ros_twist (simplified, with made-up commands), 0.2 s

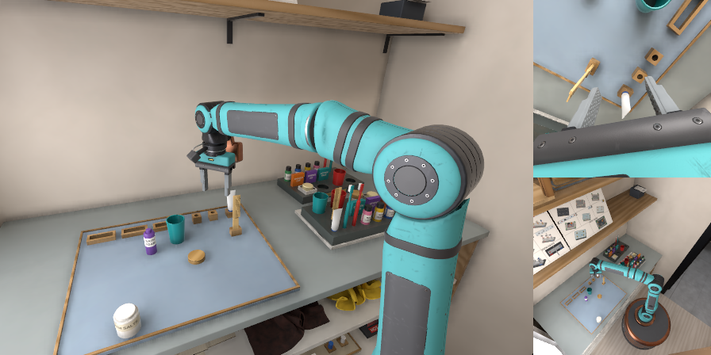R 670 196 150, 0 -1 -100, 71 71 0, 67. Camera -88 405 557, 81 -41 -42, -43 -90 5

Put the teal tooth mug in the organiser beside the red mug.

twist: {linear: {x: -0.049, y: 0.232, z: -0.012}, angular: {x: 0.00, y: 0.00, z: 0.00}}
gripper: {position: 0.067}
